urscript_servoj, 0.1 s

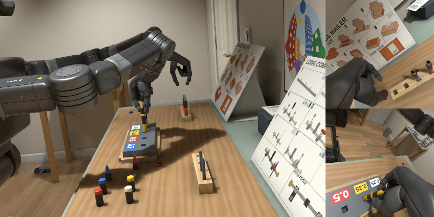R joints 96 9 -75 60 119 -93 -73, 494 37 121, 1 0 -100, -63 78 -1, 11, tips 15 28 124, 15 66 125, 6 43 74, -10 40 66, -22 39 60. L joints 97 51 -74 74 72 -72 23, 644 356 139, 0 0 -100, -100 0 0, 13, tips 15 -27 125, 15 -67 125, 6 -43 74, -10 -40 66, -21 -39 60. Torso joints 230. Base. Camera 581 -996 371, -2 97 -24, 100 0 -10
servoj([1.6760, 0.1507, -1.3125, 1.0539, 2.0685, -1.6248, -1.2708]) # right
rq_move(225) # right
set_thumb([0.015, 0.028, 0.124]) # right
set_index([0.015, 0.066, 0.125]) # right
set_middle([0.006, 0.043, 0.074]) # right
set_ring([-0.010, 0.040, 0.066]) # right
set_little([-0.022, 0.039, 0.060]) # right
servoj([1.6867, 0.8842, -1.2953, 1.2928, 1.2526, -1.2535, 0.4013]) # left
rq_move(220) # left
set_thumb([0.015, -0.027, 0.125]) # left
set_index([0.015, -0.067, 0.125]) # left
set_middle([0.006, -0.043, 0.074]) # left
set_ring([-0.010, -0.040, 0.066]) # left
set_little([-0.021, -0.039, 0.060]) # left
set_torso([0.230])
set_base([0.000, 0.000, 0.0000])

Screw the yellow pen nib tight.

servoj([1.6731, 0.1688, -1.3116, 1.0808, 2.0605, -1.5933, -1.2201]) # right
rq_move(240) # right
set_thumb([0.015, 0.032, 0.124]) # right
set_index([0.015, 0.062, 0.125]) # right
set_middle([0.006, 0.043, 0.075]) # right
set_ring([-0.010, 0.040, 0.065]) # right
set_little([-0.021, 0.039, 0.059]) # right
servoj([1.6868, 0.8841, -1.2953, 1.2936, 1.2523, -1.2539, 0.4021]) # left
rq_move(221) # left
set_middle([0.007, -0.044, 0.073]) # left
set_little([-0.021, -0.039, 0.059]) # left
set_base([0.000, 0.000, 0.0001])
